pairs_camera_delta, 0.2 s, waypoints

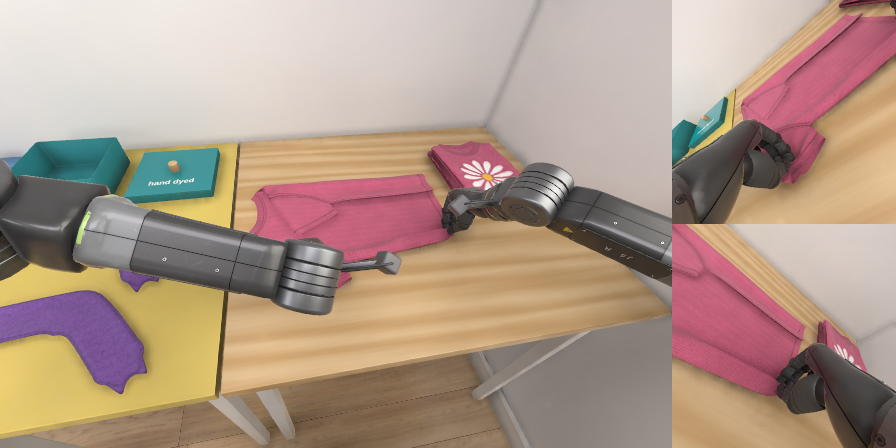R 247 12 633, -4 66 75, -17 -74 65, 0, tips 14 46 121, 19 57 125, 4 55 125, -12 50 122, -28 53 109. L -40 107 534, -3 67 75, 18 74 -65, 0, tips 15 -49 121, 24 -54 125, 4 -55 124, -12 -52 122, -28 -53 109. Base. Camera 478, 3 -68 -73

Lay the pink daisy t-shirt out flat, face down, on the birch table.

R: position x=+0 y=+0 z=+1 rotation rx=-0.4 ry=+0.1 rz=-0.1 thumb thumb_x=+5 thumb_y=+24 thumb_z=-13 index index_x=+0 index_y=-20 index_z=-9 middle middle_x=+1 middle_y=-9 middle_z=-4 ring ring_x=+0 ring_y=+0 ring_z=+0 little little_x=+0 little_y=-1 little_z=+0 | L: position x=+1 y=-3 z=-2 rotation rx=-0.6 ry=+0.0 rz=+0.0 thumb thumb_x=+5 thumb_y=-22 thumb_z=-13 index index_x=-4 index_y=+16 index_z=-7 middle middle_x=+0 middle_y=+9 middle_z=-4 ring ring_x=+0 ring_y=+1 ring_z=+0 little little_x=+0 little_y=+0 little_z=+0 | base forward=+0 left=+0 turn_left=+0.0
